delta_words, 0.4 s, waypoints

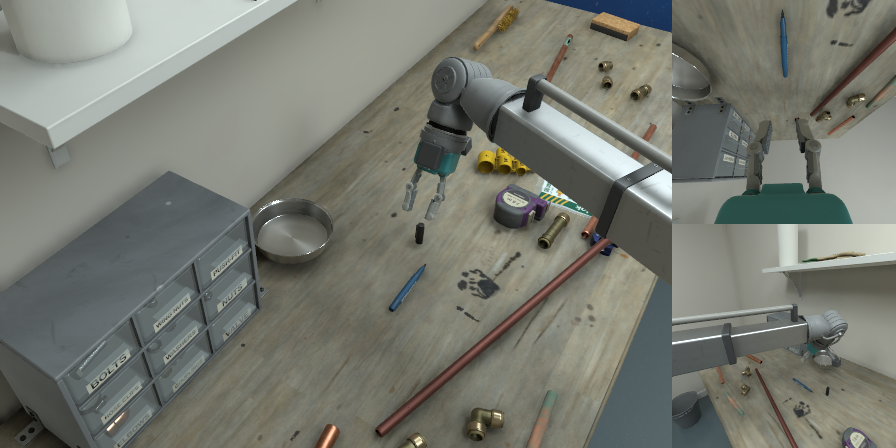R 130 667 742, -27 88 -40, 83 0 -55, 27. Camera 837, 0 69 73, 100 0 0

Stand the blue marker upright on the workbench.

R down 97 tipnear 1 tipleft 1
